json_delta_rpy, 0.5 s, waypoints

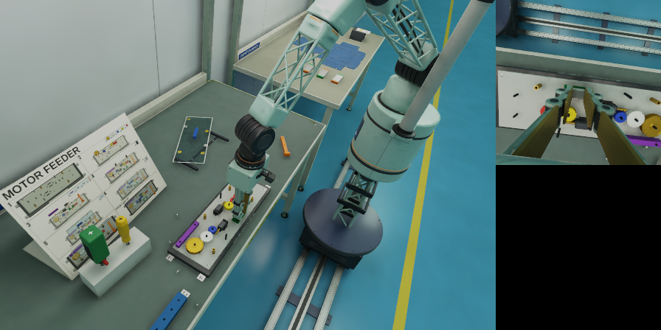R 370 766 859, 0 0 -100, 0 100 0, 25. Base. Camera 113 1393 1705, 28 -68 -68, -86 -49 13

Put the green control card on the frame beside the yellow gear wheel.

{"arm": {"position": {"x": 0.0, "y": 0.0, "z": -2.9}, "grip": 0.23}, "base": {"forward": 0.1, "left": -0.5, "turn_left": 0.0}}
